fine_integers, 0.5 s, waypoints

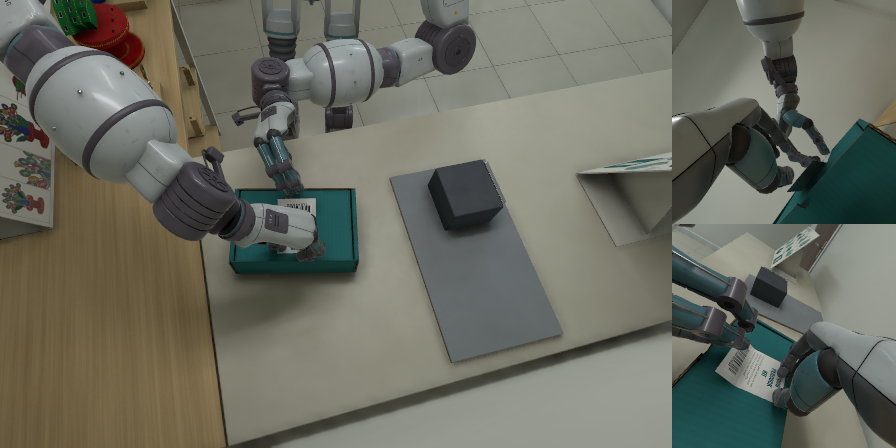R 713 10 916, -1 0 -100, 0 100 0, 19, tips 23 38 153, 30 78 154, 6 77 154. L 601 4 950, 78 44 -44, -53 11 -84, 24, tips 19 -37 153, 30 -81 155, 6 -81 154. Base. Camera 977 75 1633, -40 2 -92, -4 100 4
71270,966,91561,50,-31341,-22,1864,2313,3831,15285,2982,7769,15450,597,7703,15445,60112,376,95047,-15530,13451,-4329,2372,1939,-3662,15279,2952,-8060,15494,572,-8090,15419,0,0,0

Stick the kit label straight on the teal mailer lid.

71287,878,91165,56,-31346,-31,2139,1922,3642,15391,2981,7811,15458,593,7715,15406,57886,9644,100355,-15539,13444,-4264,2455,2022,-3627,15268,2954,-8076,15445,574,-8018,15416,-7,-3,-1
